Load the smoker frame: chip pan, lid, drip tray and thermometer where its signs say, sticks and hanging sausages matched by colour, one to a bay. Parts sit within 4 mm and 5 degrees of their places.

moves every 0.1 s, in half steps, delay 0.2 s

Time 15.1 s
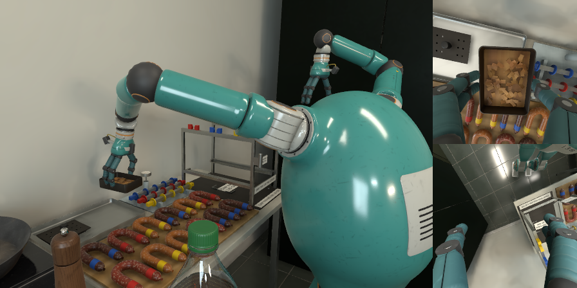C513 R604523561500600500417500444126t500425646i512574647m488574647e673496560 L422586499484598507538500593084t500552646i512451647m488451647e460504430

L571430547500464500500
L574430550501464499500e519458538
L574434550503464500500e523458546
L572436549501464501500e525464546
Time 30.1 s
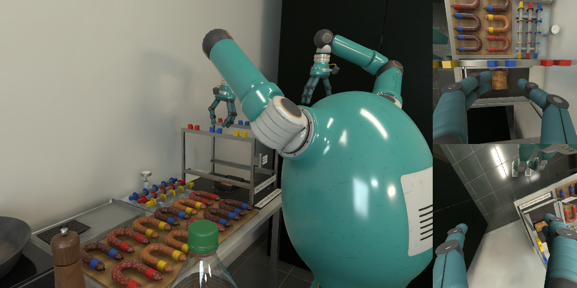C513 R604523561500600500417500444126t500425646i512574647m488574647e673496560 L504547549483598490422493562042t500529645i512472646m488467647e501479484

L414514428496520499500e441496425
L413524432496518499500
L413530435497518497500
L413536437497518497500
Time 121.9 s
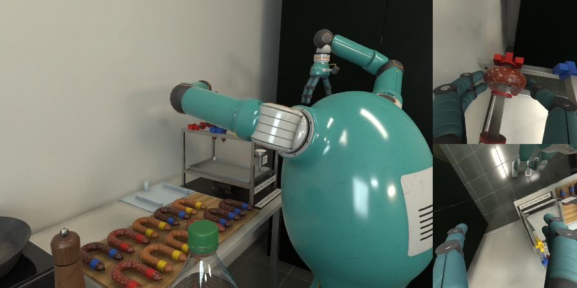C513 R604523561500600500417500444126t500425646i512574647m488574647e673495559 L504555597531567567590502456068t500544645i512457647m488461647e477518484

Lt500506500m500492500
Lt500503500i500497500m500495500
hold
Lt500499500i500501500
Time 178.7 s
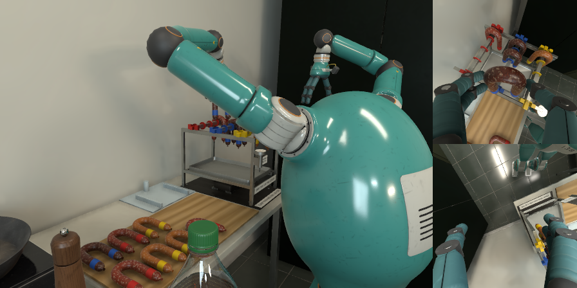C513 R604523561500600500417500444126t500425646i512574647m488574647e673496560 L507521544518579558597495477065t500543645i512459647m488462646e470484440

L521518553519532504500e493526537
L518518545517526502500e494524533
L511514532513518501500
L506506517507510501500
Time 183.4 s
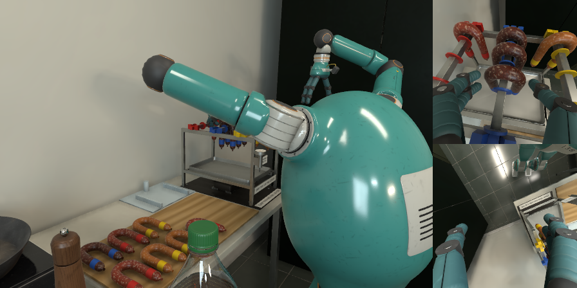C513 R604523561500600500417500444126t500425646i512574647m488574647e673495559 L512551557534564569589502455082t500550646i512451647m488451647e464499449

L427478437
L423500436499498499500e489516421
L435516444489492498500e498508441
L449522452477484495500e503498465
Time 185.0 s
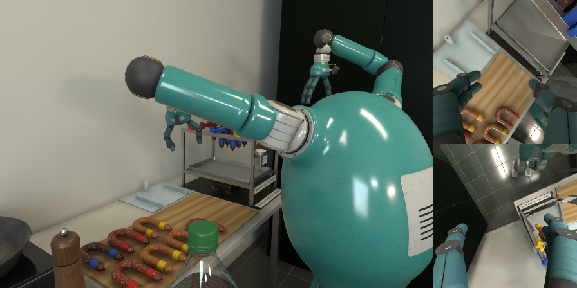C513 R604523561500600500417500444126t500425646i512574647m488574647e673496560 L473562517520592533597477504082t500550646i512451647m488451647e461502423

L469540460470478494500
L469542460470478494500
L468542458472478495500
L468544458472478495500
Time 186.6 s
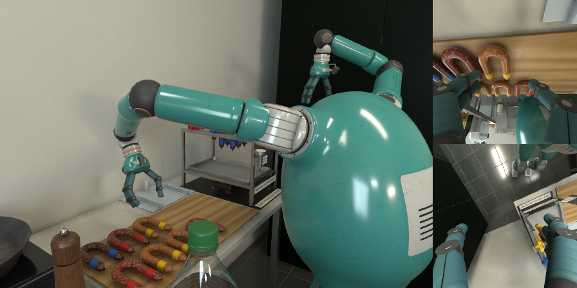C513 R604523561500600500417500444126t500425646i512574647m488574647e673496560 L446600479539586466565501576082t500550646i512451647m488451647e458516442

L494508492
hold
hold
hold
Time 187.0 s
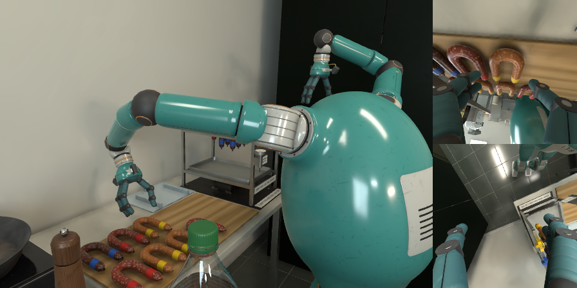C513 R604523561500600500417500444126t500425646i512574647m488574647e673496560 L443605474543581461559508581082t500550646i512451647m488451647e458521445

hold
L501510499
L503520497
L507532496
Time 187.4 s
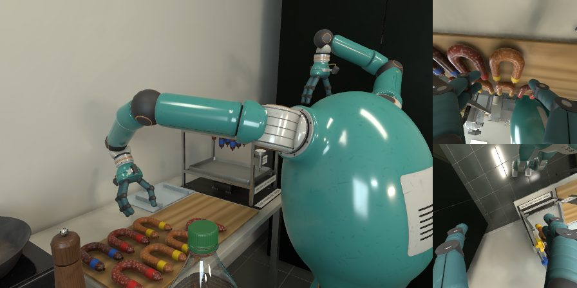C513 R604523561500600500417500444126t500425646i512574647m488574647e673496560 L443605474543581461559508581082t500550646i512451647m488451647e458521445

L508540494500498500500
L507542496
L504536498
L501524499
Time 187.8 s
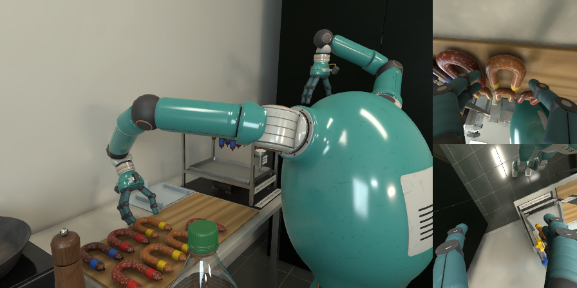C513 R604523561500600500417500444126t500425646i512574647m488574647e673496560 L444612473544581461558508581082t500550646i512451647m488451647e457524446

L500514500
L500508500
hold
hold
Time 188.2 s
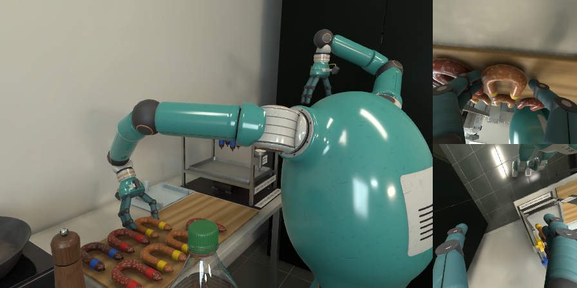C513 R604523561500600500417500444126t500425646i512574647m488574647e673496560 L445617473544581461558508581082t500550646i512451647m488451647e457527447

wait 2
Lt500496500i500505500m500504500
hold
Lt500496500i500505500m500504500
Lt500496500i500505500m500504500
Li500505500m500505500
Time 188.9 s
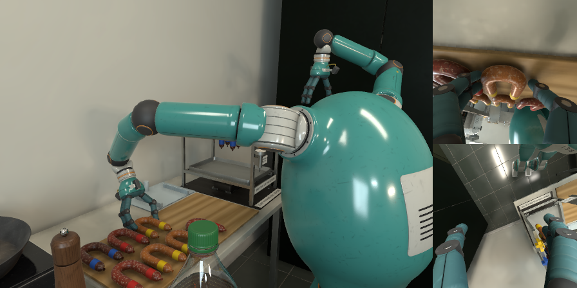C513 R604523561500600500417500444126t500425646i512574647m488574647e673496560 L445617473544581462558507581078t500548645i512454647m488454647e457528447

Lt500501500i500500499
Lt500499500i500501500m500500499
Lt500492500i500505500m500504500
Lt500485499i500511499m500509499
Lt500480498i500514499m500513499
L500498497500500503500m500513499
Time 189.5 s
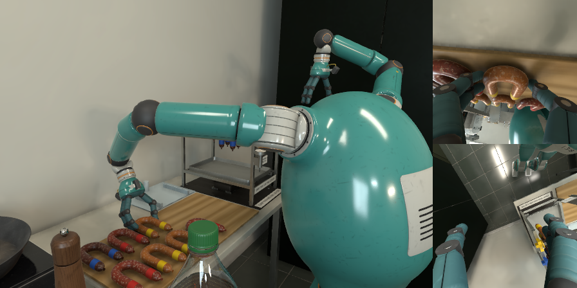C513 R604523561500600500417500444126t500425646i512574647m488574647e673496560 L445617473544581462558507581072t500547645i512458646m488457647e457528447

L500494497503500508500t500480497i500516498m500515498
L500488497508500515500i500517498
L503480497515502522500e500446453
L504474498521502528500
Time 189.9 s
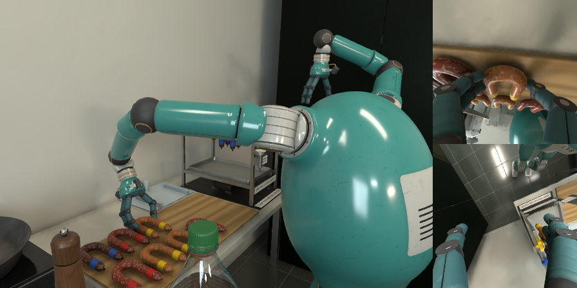C513 R604523561500600500417500444126t500425646i512574647m488574647e673496560 L445616473540584463558508581067t500543645i512459647m488460646e457526445

L504472498522500532500
L504474496522500532500
L504474496522500532500
L506476497522500532500
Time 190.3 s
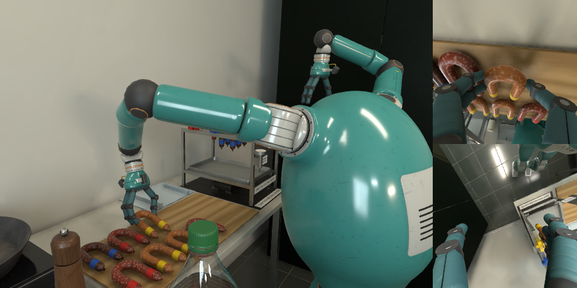C513 R604523561500600500417500444126t500425646i512574647m488574647e673495560 L445611473520595476556509582065t500543645i512460647m488461646e457514432

L507476498522500529500
L509456505518500522500
L512422517
L519398532
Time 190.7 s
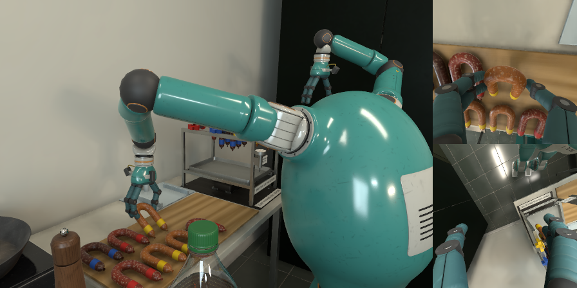C513 R604523561500600500417500444126t500425646i512574647m488574647e673496560 L446605472498600492554508584065t500543645i512460647m488462646e460509417

L528396540t500482498i500517498m500509500
L535400547
L540406551500500500500e505468532
L544412555501504501500e507462537
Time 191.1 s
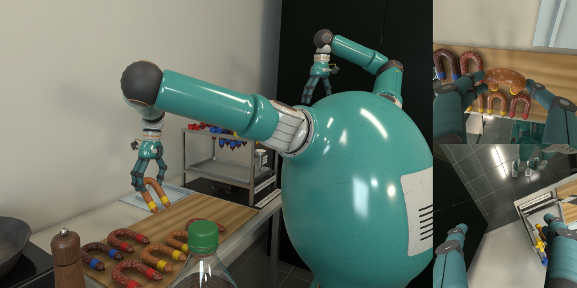C513 R604523561500600500417500444126t500425646i512574647m488574647e673496560 L450584480495600494554508584064t500542645i512460647m488463646e462505412

L547416558504510501500
L550420558510518501500
L553426555516526501500
L554428554520532502500
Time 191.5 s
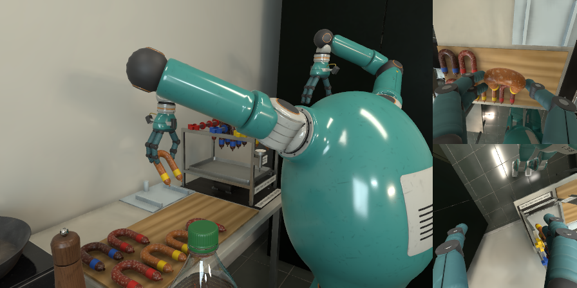C513 R604523561500600500417500444126t500425646i512574647m488574647e673496560 L460565492493600497558506581063t500542645i512460647m488463647e464497419

L554430554521534504500
L555432552521534504500
L558436552520532502500
L561438549520532502500e512474514
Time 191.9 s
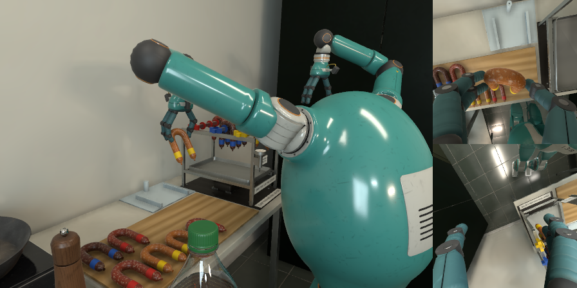C513 R604523561500600500417500444126t500425646i512574647m488574647e673496560 L472550504492599513576498565063t500542645i512460647m488463647e465493422

L561440546520534502500e513474515
L564442546521534504500e512478517
L565448545521534504500e511482521
L566452543521534504500
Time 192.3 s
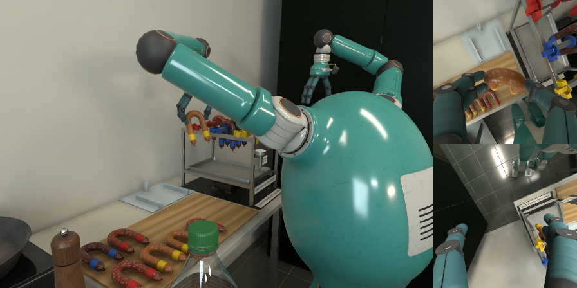C513 R604523561500600500417500444126t500425646i512574647m488574647e673496560 L485536515495595530590491543063t500542645i512460647m488463647e468488425

L569456543520532502500
L571460545520532502500
L571466545521534504500
L571474545521534504500e509488528
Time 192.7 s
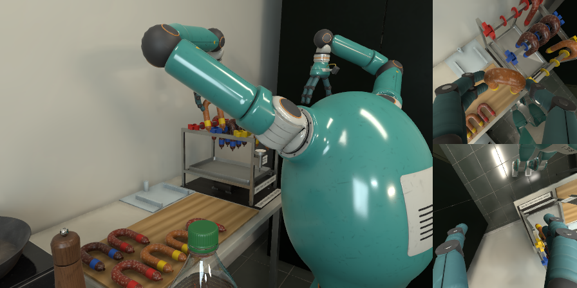C513 R604523561500600500417500444126t500425646i512574647m488574647e673496560 L500526525502590545598489518063t500542645i512460647m488463647e470484430

L572482546520534502500e511488532
L574488550520534502500e510492539
L574496550521534504500e507498542
L572502549521532504500e507500542
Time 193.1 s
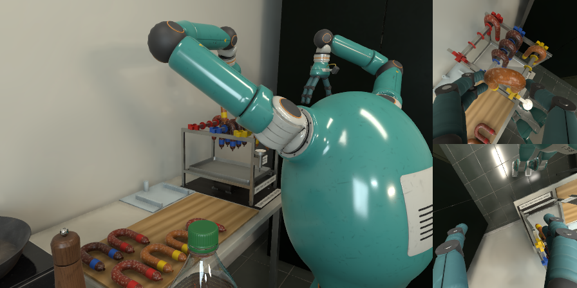C513 R604523561500600500417500444126t500425646i512574647m488574647e673496560 L516521535513582556599491491063t500542645i512460647m488463647e472481437

L572510549521532504500e509504549
L571516550521532504500e507510554
L567520549520532502500e507514554
L553520539517528502500
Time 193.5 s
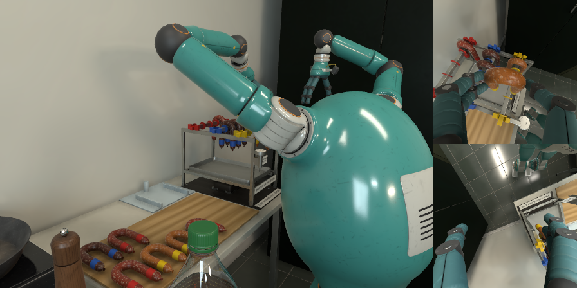C513 R604523561500600500417500444126t500425646i512574647m488574647e673496560 L532521546525573564594497466063t500542645i512460647m488463647e474481448

L536518529511518502500
L522506515507510501500
hold
L500500500
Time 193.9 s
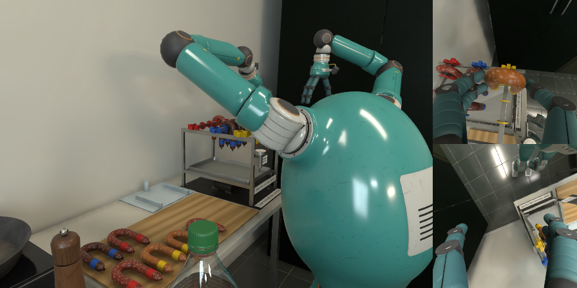C513 R604523561500600500417500444126t500425646i512574647m488574647e672496560 L543525554535567566587504450063t500542645i512460647m488463647e475484458

hold
hold
hold
L500504500497496500500
L499512499493492502500
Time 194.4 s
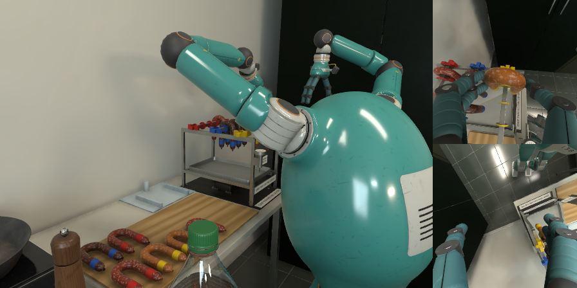C513 R604523561500600500417500444126t500425646i512574647m488574647e673496560 L544525555536566566586504449063t500542645i512460647m488463647e475484459

L499530499490490502500
L499552499487490502500
L500572500e503508520
L500582500497498500500e499512518
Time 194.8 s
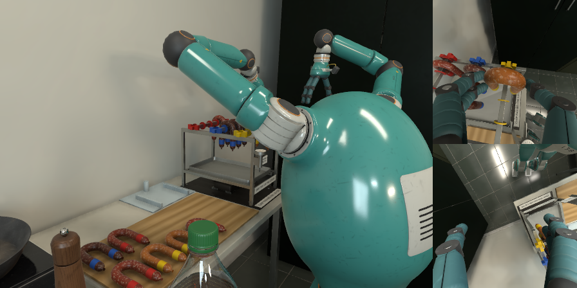C513 R604523561500600500417500444126t500425646i512574647m488574647e673496560 L543530554532570564589502454063t500542645i512460647m488463647e476484460

L501580499
L500570497
L500550500
L500536500
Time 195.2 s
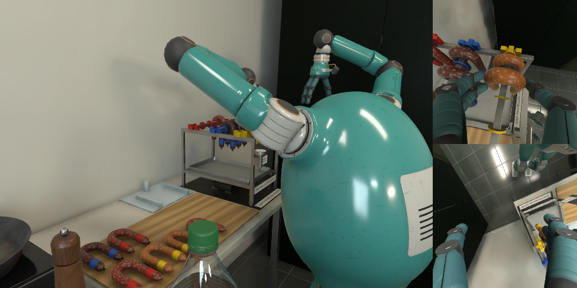C513 R604524561500600500417500444126t500425646i512574647m488574647e672496560 L543547554530572562590501456063t500542645i512460647m488463647e476487464

L500522500
L500512500
hold
L499502499
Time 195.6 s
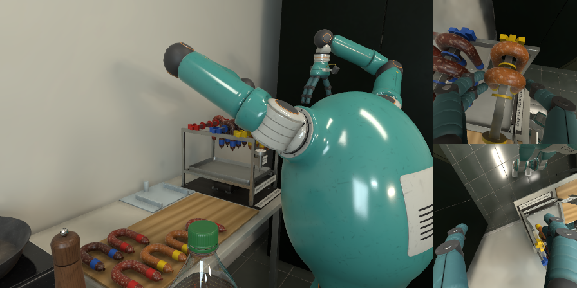C513 R604523561500600500417500444126t500425646i512574647m488574647e672496560 L543554554530572563590501456063t500542645i512460647m488463647e475490467

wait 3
Lt500491499i500509498m500505499
Lt500499500i500500501m500500501
Lt500501500i500498500m500498500
Lt500502500i500497500m500497500
Lt500503500i500497500m500496500
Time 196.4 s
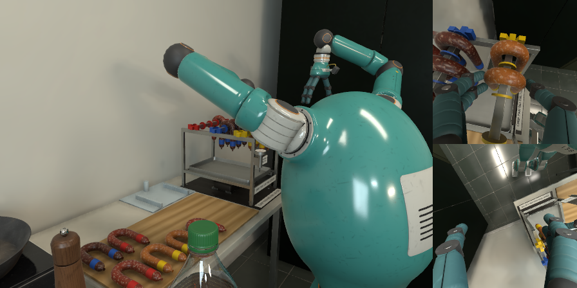C513 R604523561500600500417500444126t500425646i512574647m488574647e673496560 L543554554530572562590501456065t500543645i512459647m488463647e475491467

Lt500507500i500493500m500490500
Lt500507500
Lt500504500i500497499
Lt500500501
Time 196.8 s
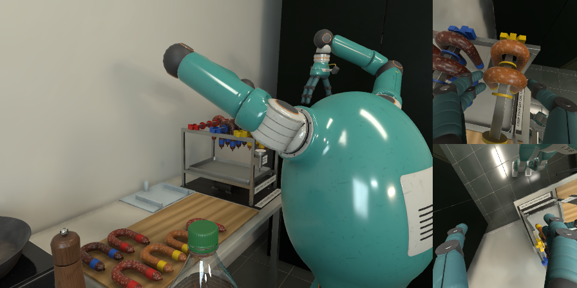C513 R604523561500600500417500444126t500425646i512574647m488574647e672496560 L543554554530572562590501456074t500547645i512455647m488458647e475491467

Lt500499500
hold
hold
hold
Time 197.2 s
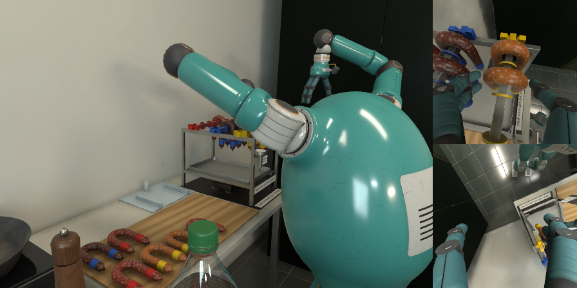C513 R604523561500600500417500444126t500425646i512574647m488574647e672496560 L543554554530572562590501456082t500550646i512452646m488451647e475491467

hold
hold
L498492496
L495480490
L491464480497498500500
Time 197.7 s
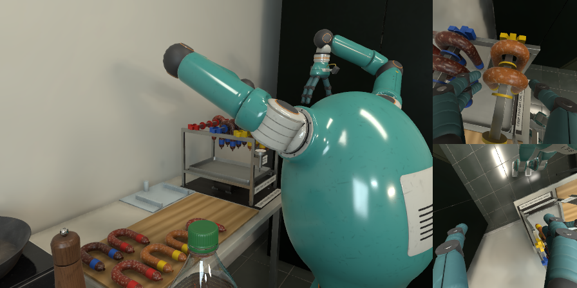C513 R604523561500600500417500444126t500425646i512574647m488574647e672496560 L543554554530572562590501456082t500550645i512452646m488451647e475491467

L485452475494496497500
L479448475486490492500
L475454474474484489500e498480470
L469462471470482488500e498484476
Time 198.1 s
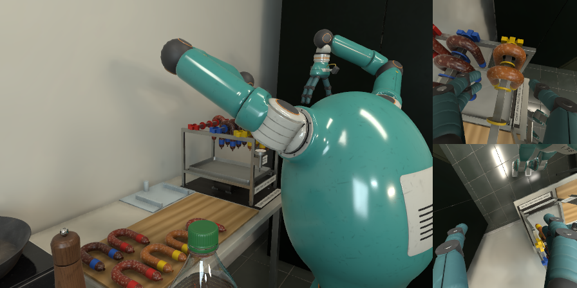C513 R604523561500600500417500444126t500425646i512574647m488574647e672496560 L541547550530573561590499457082t500550645i512452646m488451647e474488461

L464470469468482487500e494492475
L461486463468482487500
L459490459467482488500
L459500456467482488500
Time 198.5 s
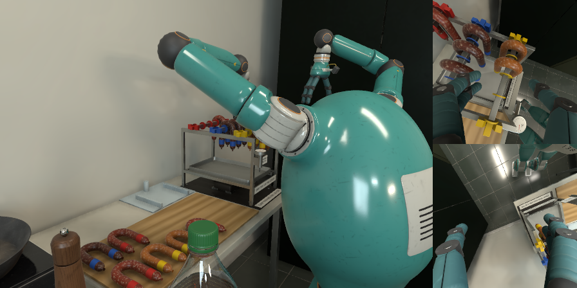C513 R604523561500600500417500444126t500425646i512574647m488574647e673495559 L535539544530582549594484471082t500550645i512452646m488451647e473485455

L458506455469482490500
L458514452467482491500
L457522449466482493500
Re501500499 L457532446466482493500e491508478
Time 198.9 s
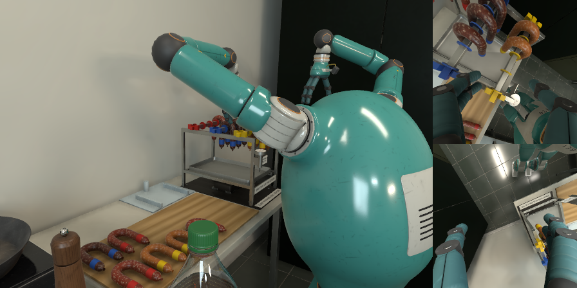C513 R604523561500600500417500444126t500425646i512574647m488574647e673495559 L526539534532589533595470489082t500550645i512452646m488451647e471486450

Re496506504 L459536445466480493500
L460542443467480494500
L459546445466482495500
L460558443465482497500
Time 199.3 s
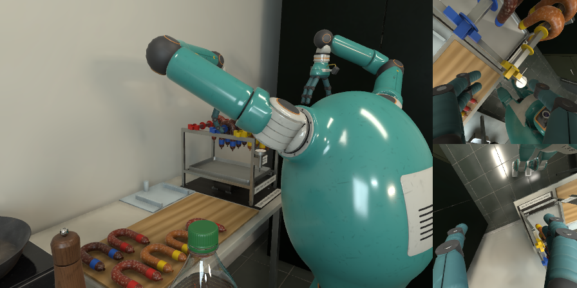C513 R604524561500600500417500444126t500425646i512574647m488574647e673496560 L517545522534593514593464511082t500550645i512452646m488451647e468489445

L462564445466480498500
L462568445467480500500
L462572445467480500500e488520489
L462576442468480502500e490520490
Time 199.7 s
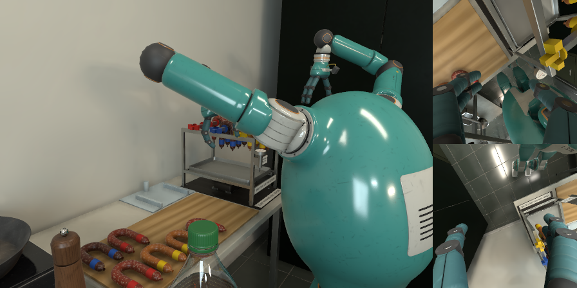C513 R604523561500600500417500444126t500425646i512574647m488574647e673496560 L508557509536593495588467533082t500550645i512452646m488451647e465494441

L463578443469480504500e490524496
L463580443469478504500e489526495
L462582442470476505500e489530495
L461586439470476505500e487534493
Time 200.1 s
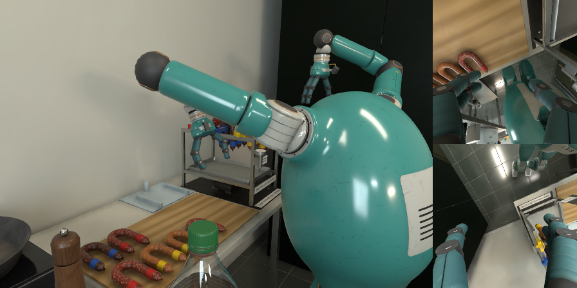C513 R604523561500600500417500444126t500425646i512574647m488574647e673496560 L500573496538590479582478553082t500550645i512452646m488451647e462499439

L464582439472476506500e490528496
L466584440473476508500e490530499
L467576444478478506500e491530497
L476556458485482505500
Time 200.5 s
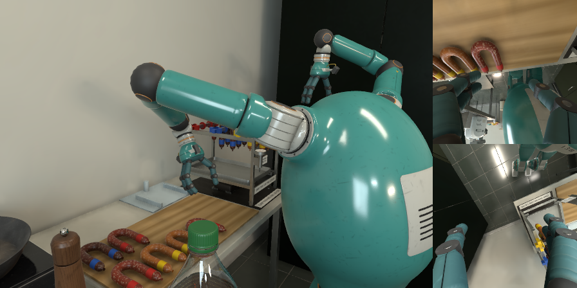C513 R604523561500600500417500444126t500425646i512574647m488574647e673496560 L492591483540585466571495570082t500550645i512452646m488451647e460505438

L486536474490488505500
L494518486
L497504497
L499498501500500500500
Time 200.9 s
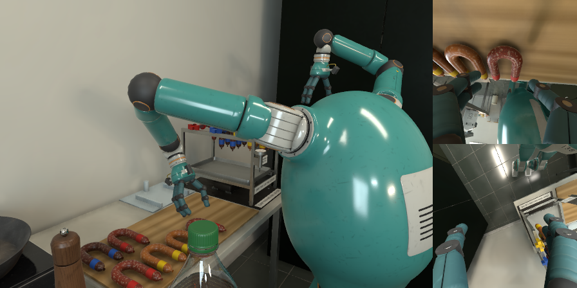C513 R604523561500600500417500444126t500425646i512574647m488574647e673496560 L487604473543581461560507579082t500550645i512452646m488451647e459511437

hold
L501500501
hold
L500500500
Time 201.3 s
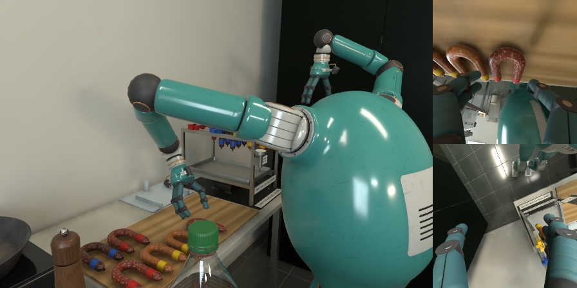C513 R604523561500600500417500444126t500425646i512574647m488574647e673496560 L486605473542581460560507580082t500550645i512452646m488451647e458511437

hold
L500502500
L501508499
L501518499500498500500
L504530498499496501500
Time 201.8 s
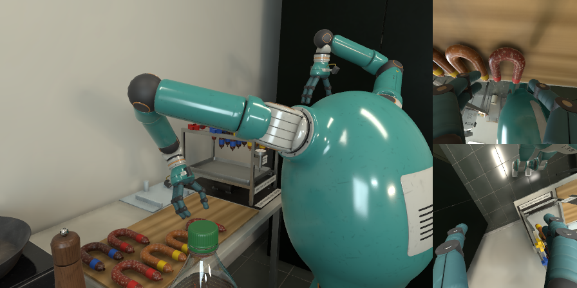C513 R604523561500600500417500444126t500425646i512574647m488574647e673496560 L487605473542581460560507580082t500550645i512452646m488451647e458511437

L506540497497496500500
L506540497
L503534497
L501524499
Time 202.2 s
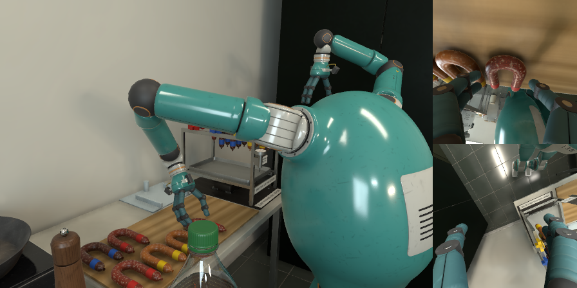C513 R604523561500600500417500444126t500425646i512574647m488574647e673496560 L488612472543581460558509581082t500550645i512452646m488451647e458514440

L501514499
L500506500
hold
hold
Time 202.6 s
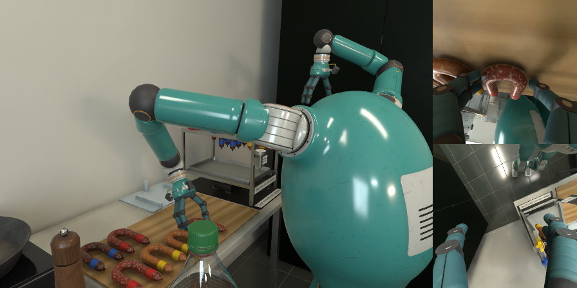C513 R604523561500600500417500444126t500425646i512574647m488574647e673496560 L488616472544581460558508581081t500550645i512452646m488451647e458517441

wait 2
Lt500495500i500505500m500504499
hold
Li500506500m500504499
Li500505500m500505500
Lt500502500i500500501m500506500
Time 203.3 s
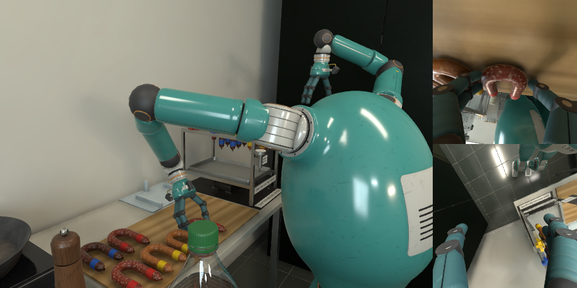C513 R604523561500600500417500444126t500425646i512574647m488574647e673496560 L488616472544581461558508581077t500548645i512454646m488454646e458517441

hold
Lt500497500i500503500m500502500
Lt500489500i500509499m500506500
Lt500482499i500514498m500511499
Lt500480499i500514499m500513499
L500500500502500504500t500479498i500515499m500515499
